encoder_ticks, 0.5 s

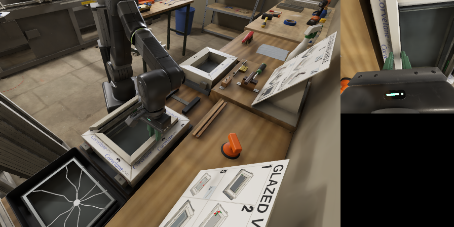R joints -11 33 71 0 75 71, 597 36 953, 1 0 -100, -87 -50 -1, 21. Torso joints 344. Base. Camera 956 -69 1458, -63 28 -72, 38 93 4
1924,2424,2856,2044,2903,2854,21,344,0,0,2048

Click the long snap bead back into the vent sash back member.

1923,2432,2857,2048,2904,2859,0,344,0,0,2048
